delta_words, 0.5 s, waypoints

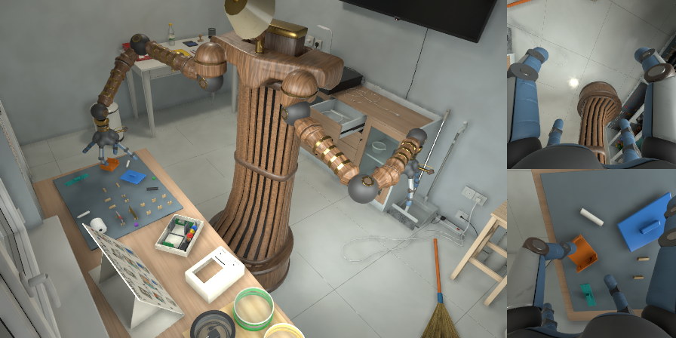R -711 1187 1558, 1 100 0, -15 0 -99, 83, tips 0 -51 179, 146 0 158, 0 51 179, -146 0 158. L 749 1068 1277, 0 100 0, 23 0 -97, 195, tips 0 110 179, 110 0 179, 0 -110 179, -110 0 179. Base. Camera 1279, 4 62 79, 100 -6 0

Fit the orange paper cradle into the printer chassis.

R left 24 down 24 away 23 cw 4 close 1t500501500i501500500m500500500r500500500 L up 1 tipaway 0 B500500500
